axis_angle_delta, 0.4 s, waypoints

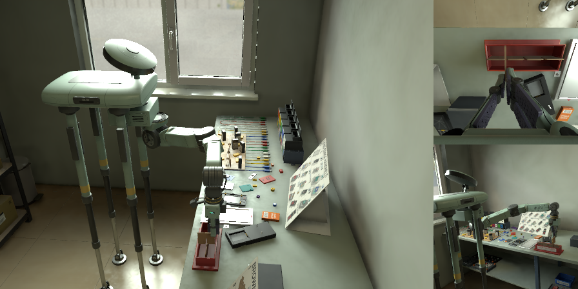R 560 -568 908, 0 0 -100, 2 100 0, 2. Base. Camera 639 -1603 1809, -6 89 -46, 100 6 0

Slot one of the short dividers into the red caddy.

position: 0.4 0.0 -0.9; rotation: 0.20 0.62 -0.76 0.6; gripper: 0.0
base: 0.0 0.0 0.0
